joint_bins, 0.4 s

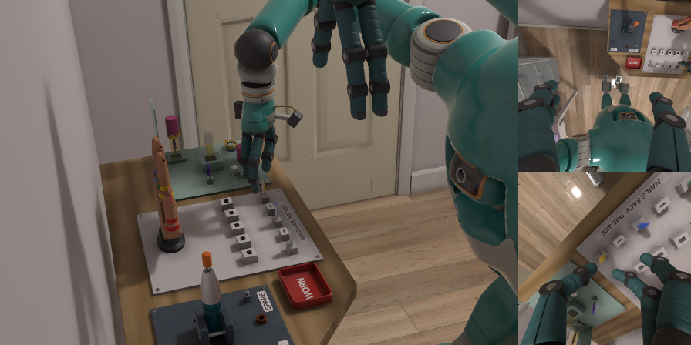R joints 108 98 -77 128 99 -81 3, 407 -304 860, 0 -1 -100, 62 79 -1, 40, tips 0 -19 145, 12 58 147, -12 18 147. L joints 163 64 -86 85 -48 114 -26, 417 139 1208, 0 0 -100, 0 -100 0, 126, tips 0 75 145, 12 -74 147, -12 -74 147. Torso joints 366. Base. Camera 668 794 1484, -20 -85 -49, -97 25 -5

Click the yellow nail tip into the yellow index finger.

117 127 123 133 116 139 131 81 128 128 128 128 128 128 128 128 128 128 128 128 128 128 128 128 255 128 128 128 128 128 128 128 128 128 128 128 128 128
